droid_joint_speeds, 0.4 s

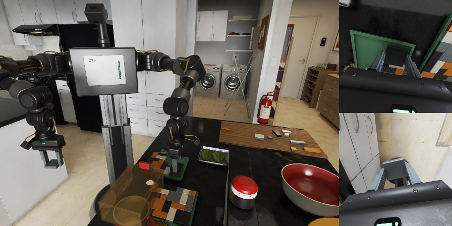R joints 95 26 -114 99 -67 1 -4, 520 -208 1013, 0 0 -100, -25 -97 0, 51. L joints 93 31 -127 81 -55 8 23, 571 317 955, 0 0 -100, 87 -49 0, 51. Torso joints 886. Base. Camera 1272 142 1496, -91 18 -36, 20 98 0

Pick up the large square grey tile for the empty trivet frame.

[0.00, 0.00, 0.00, 0.01, 0.00, 0.00, 0.00, 0.57, -0.07, -0.02, 0.00, -0.05, 0.04, -0.03, -0.02, 0.57, 0.000, 0.000, 0.000, 0.000]
